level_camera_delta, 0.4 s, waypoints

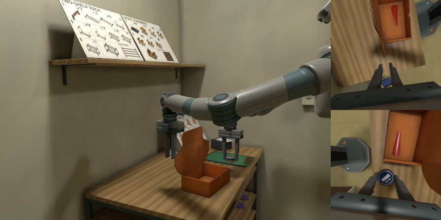R 356 475 1458, 1 100 0, -80 1 61, 58. L 17 383 1226, 0 100 0, 80 0 -59, 24. Base. Camera 1412, 0 13 99, 100 2 0

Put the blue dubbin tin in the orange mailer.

R384500382499499500493 L500500500500500500500 B500500500
